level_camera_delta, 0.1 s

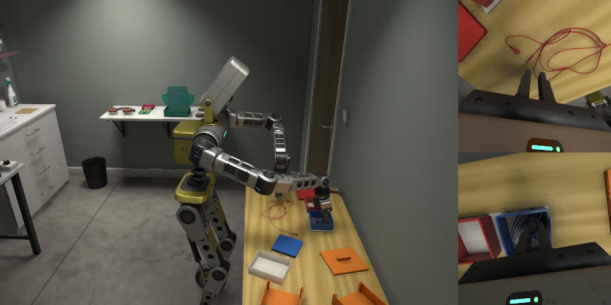R 444 951 1344, 21 98 -1, 3 -2 -100, 14. L 252 944 1548, 0 100 0, -77 0 -64, 16. Base. Camera 1801, 0 41 91, 100 1 0

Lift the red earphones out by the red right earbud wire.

R500471500 B500500500
